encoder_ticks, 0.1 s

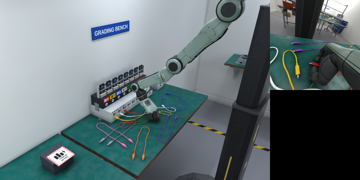R joints -10 31 27 8 -98 -143, 429 61 -3, -13 -27 -96, -92 39 1, 11, tips 23 35 128, 24 78 130, 8 52 90, -13 49 80. Torso joints 838. Base. Camera -301 1133 860, 58 -68 -45, -75 -66 2
1930,2398,2353,2141,935,424,11,23,35,128,24,78,130,8,52,90,-13,49,80,838,0,0,2048

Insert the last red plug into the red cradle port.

1930,2415,2309,2141,962,420,7,22,38,129,24,73,130,8,52,90,-13,48,79,837,0,0,2048
